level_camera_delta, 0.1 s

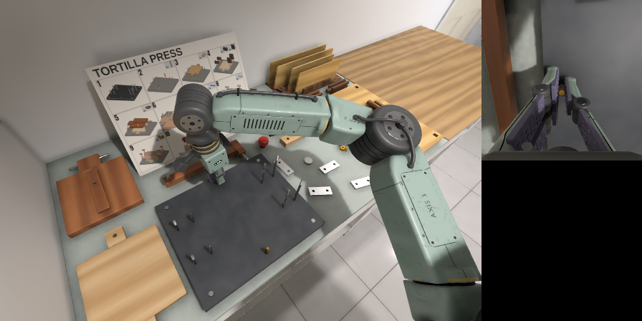R -45 514 360, 13 99 9, 55 0 -84, 6. Base. Camera 1444, 2 78 63, 100 -3 0

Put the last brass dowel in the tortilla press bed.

R498500498506500492494 B500500500
